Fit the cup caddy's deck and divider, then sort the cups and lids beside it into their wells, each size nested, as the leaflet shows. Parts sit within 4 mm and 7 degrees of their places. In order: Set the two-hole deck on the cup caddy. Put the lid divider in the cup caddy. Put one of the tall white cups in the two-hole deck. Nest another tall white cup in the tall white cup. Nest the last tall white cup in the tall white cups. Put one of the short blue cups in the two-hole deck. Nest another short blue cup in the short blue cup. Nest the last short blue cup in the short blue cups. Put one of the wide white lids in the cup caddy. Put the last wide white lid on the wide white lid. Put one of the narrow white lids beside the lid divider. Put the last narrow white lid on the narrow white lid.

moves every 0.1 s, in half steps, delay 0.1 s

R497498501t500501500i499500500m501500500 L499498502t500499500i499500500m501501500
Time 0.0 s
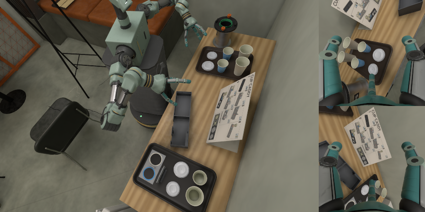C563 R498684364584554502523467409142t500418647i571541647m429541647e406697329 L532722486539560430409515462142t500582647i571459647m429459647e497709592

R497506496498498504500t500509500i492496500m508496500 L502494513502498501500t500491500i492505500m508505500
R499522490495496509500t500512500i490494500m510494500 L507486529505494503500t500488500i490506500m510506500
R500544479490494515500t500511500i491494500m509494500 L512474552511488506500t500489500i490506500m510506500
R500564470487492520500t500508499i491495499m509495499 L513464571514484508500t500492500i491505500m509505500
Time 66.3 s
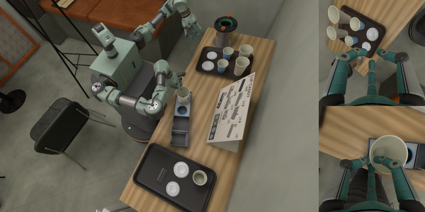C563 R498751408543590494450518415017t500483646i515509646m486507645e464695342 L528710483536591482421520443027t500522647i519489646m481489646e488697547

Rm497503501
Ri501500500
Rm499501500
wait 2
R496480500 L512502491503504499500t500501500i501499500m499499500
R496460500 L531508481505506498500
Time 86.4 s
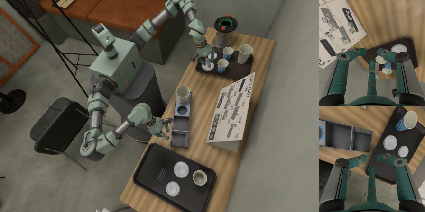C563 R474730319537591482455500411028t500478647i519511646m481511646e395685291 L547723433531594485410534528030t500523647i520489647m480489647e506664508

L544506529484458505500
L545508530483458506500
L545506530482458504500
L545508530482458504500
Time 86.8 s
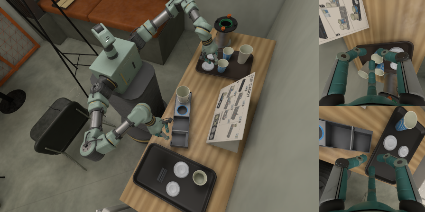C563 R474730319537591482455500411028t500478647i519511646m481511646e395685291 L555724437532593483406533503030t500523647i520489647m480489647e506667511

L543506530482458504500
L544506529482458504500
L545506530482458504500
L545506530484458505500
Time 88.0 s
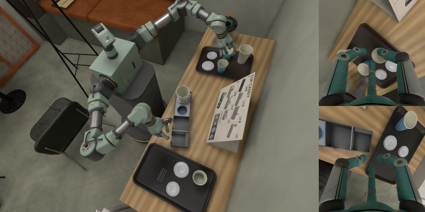C563 R474730319537591482455500411028t500478647i519511646m481511646e395685291 L581730452538590480433512426030t500523647i520489647m480489647e509678515

L545506527483458506500
L545508527483458506500
L544506529484458505500
L544506529482458504500
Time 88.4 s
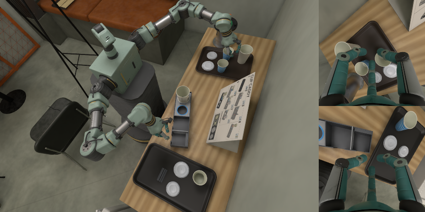C563 R474730319537591482455500411028t500478647i519511646m481511646e395685291 L591732458540590481458499409030t500523647i520489647m480489647e511681512

L544506529482460504500
L544506529482460504500
L544506529484458505500
L544506529484458505500
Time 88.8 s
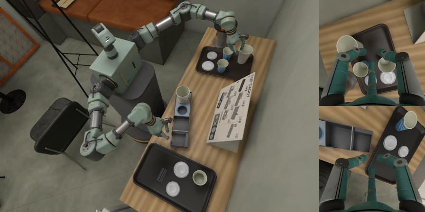C563 R474730319537591482455500411028t500478647i519511646m481511646e395685291 L599733462541589481480489403030t500523647i520489647m480489647e512683510

L545506527484458505500
L543508526482458504500
L541510525485460503500
L535520524487466502500
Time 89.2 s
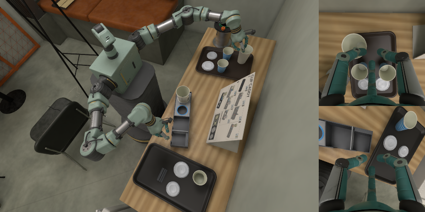C563 R474730319537591482455500411028t500478647i519511646m481511646e395685291 L607735467543589483507478403030t500523647i520489647m480489647e515686503

L528528520490472501500
L516536513493482501500
L504536505
L497524501
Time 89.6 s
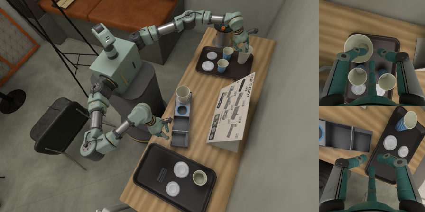C563 R474730319537591482455500411028t500478647i519511646m481511646e395685291 L613741470544588484523472407030t500523647i520489647m480489647e517690497

hold
hold
hold
hold
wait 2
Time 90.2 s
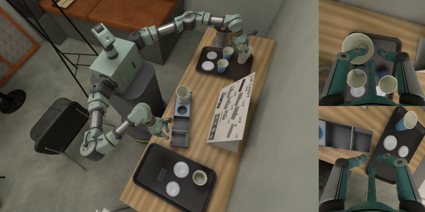C563 R474730319537591482455500411028t500478647i519511646m481511646e395685291 L613743470544588484523472407030t500523647i520489647m480489647e518692498

hold
hold
L494496499
hold
L494496499
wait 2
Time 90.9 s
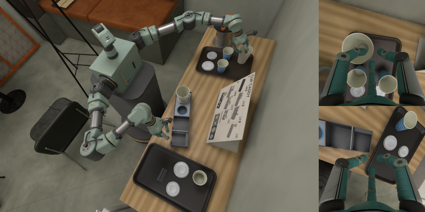C563 R474730319537591482455500411028t500478647i519511646m481511646e395685291 L612743470544588485523472407030t500523647i520489647m480489647e517692498

L496496500
hold
L496506500
L496516500
L496526500
L496530500
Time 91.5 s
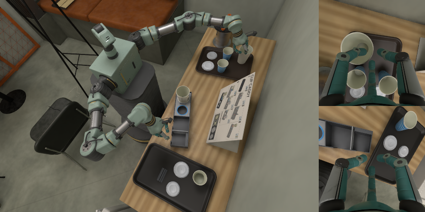C563 R474730319537591482455500411028t500478647i519511646m481511646e395685291 L612745470545588484523472407030t500523647i520489647m480489647e518693499

L495528502
L495524502
L496514500
L496506500
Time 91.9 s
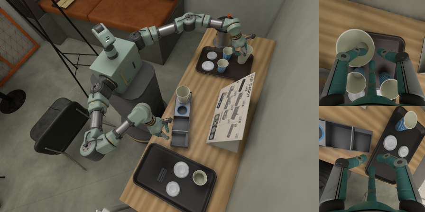C563 R474730319537591482455500411028t500478647i519511646m481511646e395685291 L612751470544588484523472407030t500523647i520489647m480489647e518695499

hold
Lt500496500i497502500m503501500
Lt500495500i495502500m504502500
Lt500495500m504502500
Lt500495500i495503500m504503500
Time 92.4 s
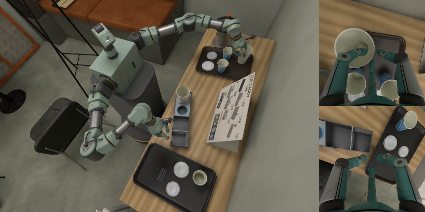C563 R474730319537591482455500411028t500478647i519511646m481511646e395685291 L612751470544588484523472407025t500520647i518490647m482489647e518696499

Lt500495500i496503500m504503500
Lt500495500i496503500m504503500
Lt500495500i495503500m505502500
Lt500495500i495503500m505502500
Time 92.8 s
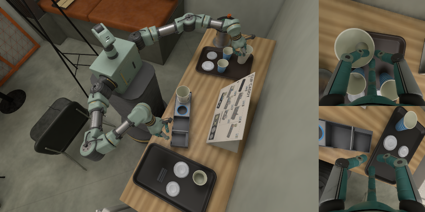C563 R474730319537591482455500411028t500478647i519511646m481511646e395685291 L612751470544588484523472407014t500514647i513493647m486492647e518696499

Lt500495500i495503500m505502500
Lt500495500i495503500m505503500
Lt500495500m505503500
Lt500500499i499500499m505503499
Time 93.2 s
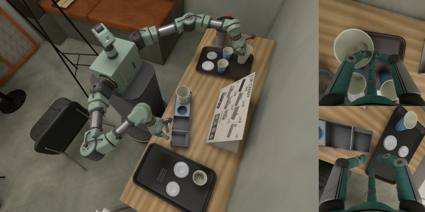C563 R474730319537591482455500411028t500478647i519511646m481511646e395685291 L612751470544588484523472407003t500508647i509495648m492495647e518696499

Lt500495497i492504495m505503496
Lt500491494i486508491m511506492
Lt500486492i481511487m516509488
Li482510488
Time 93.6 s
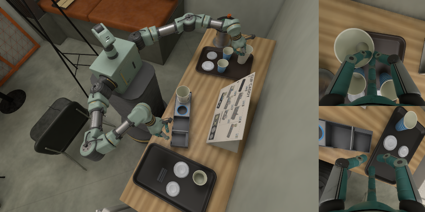C563 R474730319537591482455500411028t500478647i519511646m481511646e395685291 L612751470544588484523472407000t500507646i507496647m494497646e518696499

Lm515508490
hold
Li483510489
hold
L496496500
L496482500
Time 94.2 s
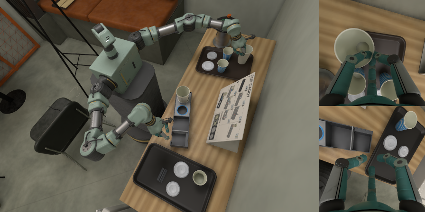C563 R474730319537591482455500411028t500478647i519511646m481511646e395685291 L612751470544588485523472407000t500507646i507496647m494497646e518696499

L496464500
L494446499500502500500
L490434497500506500500
L483416493500514500500
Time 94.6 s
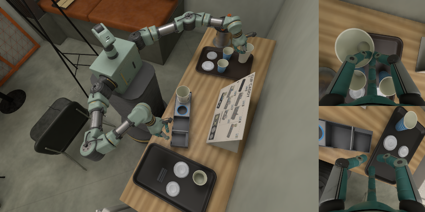C563 R474730319536591482455500411028t500478647i519511646m481511646e395685291 L612745470544588484522472407000t500507646i507496646m494497646e518694499

L475404488500524500500
L453402477500532500500
L429412463500536500500e477448542
L407432453500536500500
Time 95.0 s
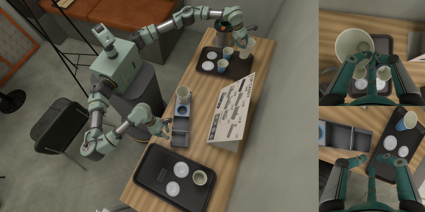C563 R474730319536591482455500411028t500478647i519511646m481511646e395685291 L607729467541588478508472404000t500507646i507496646m494497646e516685501

L393452446500534500500
L387470440499530502500
L385478439499530502500
L386480437499530502500
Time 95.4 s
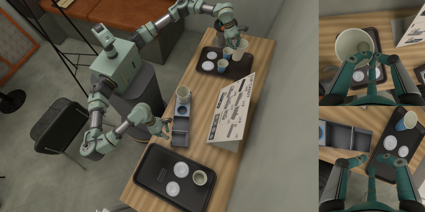C563 R474730319537591482455500411028t500478647i519511646m481511646e395685291 L588720457536588470488472405000t500507646i506496646m494497646e510679514

L386482437499530502500
L386482437499528502500
L386482437499528502500
L384480436499528502500
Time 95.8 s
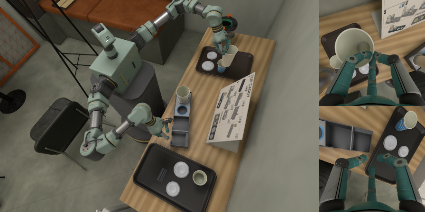C563 R474730319536591482455500411028t500478647i519511646m481511646e395685291 L567718445530588463470472409000t500507646i506496646m494497646e506678521

L386480437499530502500e495482497
L386480437500530500500
L386482437500530500500
L386480437499528502500
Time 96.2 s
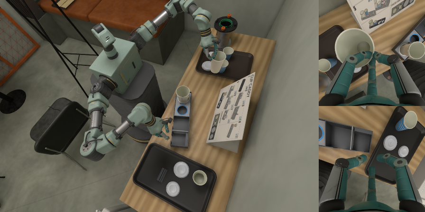C563 R474730319536591482455500411028t500478647i519511646m481511646e395685291 L544714432522588458452472417000t500507646i506496646m494497646e504674521

L386480437499528502500
L388480438499528502500
L388480438500530500500
L388480438500530500500
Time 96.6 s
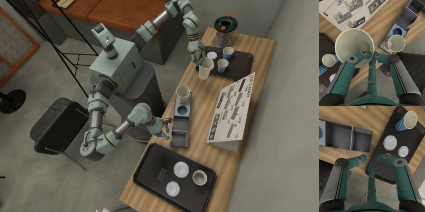C563 R474730319537591482455500411028t500478647i519511646m481511646e395685291 L523711421514588455438472426000t500507646i506496646m494497646e505670516

L386480437500530500500
L386482437499530502500e511468442
L390484439499532502500
L405488448499534502500
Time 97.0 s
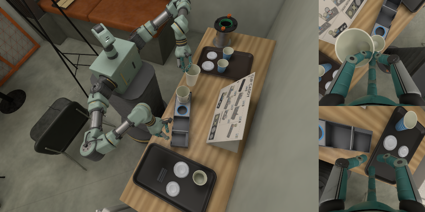C563 R474730319537591482455500411028t500478647i519511646m481511646e395685291 L502708409505588453425472440000t500507646i506496646m494497646e507664506

L425494461499534502500
L453508477500526500500
L476520489500516500500
L490520497
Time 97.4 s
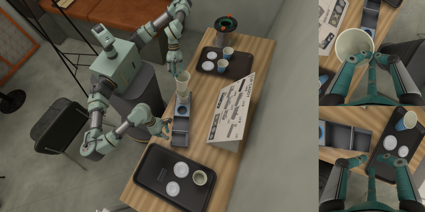C563 R474730319537591482455500411028t500478647i519511646m481511646e395685291 L492709403497588453416472453000t500507646i506496646m494497646e509663499

hold
hold
hold
hold
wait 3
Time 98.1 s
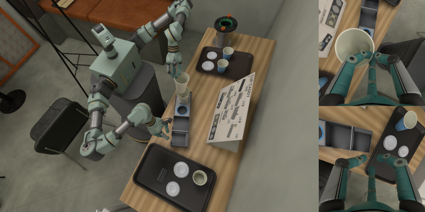C563 R474730319537591482455500411028t500478647i519511646m481511646e395685291 L492711403496588453416472454000t500507646i506496646m494497646e509664499

hold
L503498504
hold
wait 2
L497502501501500494500
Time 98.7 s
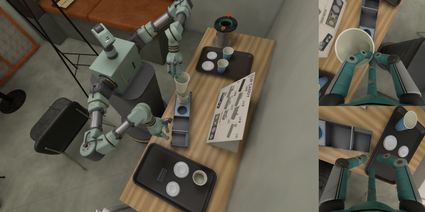C563 R474730319537591482455500411028t500478647i519511646m481511646e395685291 L492711403496588453416472454000t500507646i506496646m494497646e509665499

L497510501504500489500
L496534498505502487500
L496558498506500489500
L498584499504500493500
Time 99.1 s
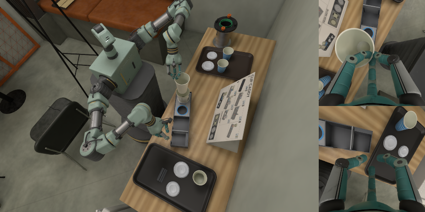C563 R474730319537591482455500411028t500478647i519511646m481511646e395685291 L492715403502589455414478453000t500507646i506496646m494497646e509664498

L500592500
L499594502e523546487
L496586503e520544488
L496570503e516538491
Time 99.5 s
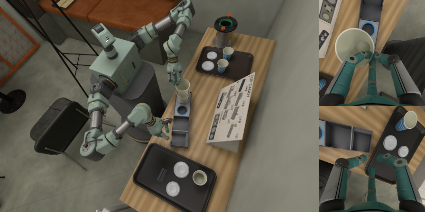C563 R474730319537591482455500411028t500478647i519511646m481511646e395685291 L492733403504590457414481453000t500507646i506496646m494497646e514672494

L496554503
L499540502
L499532502
L499520502
